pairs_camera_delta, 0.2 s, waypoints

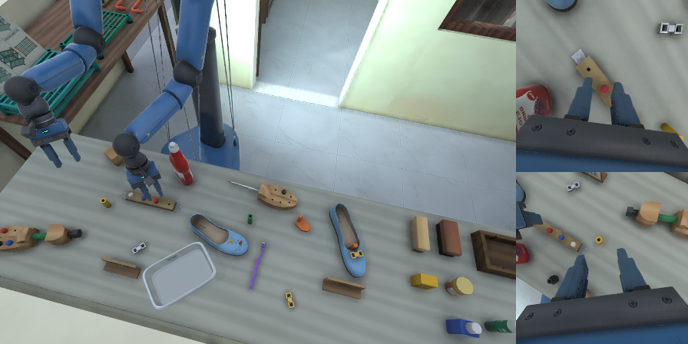R -603 -38 856, 18 83 53, -89 36 -27, 45. L -369 78 964, 11 71 69, -88 39 -27, 30. Base. Camera 980, 5 -51 -86

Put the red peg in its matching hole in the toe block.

R: position x=+0 y=+0 z=+0 | L: position x=-13 y=+10 z=+22 rotation rx=-0.7 ry=+0.2 rz=+0.6 | base forward=+0 left=+0 turn_left=+0.0
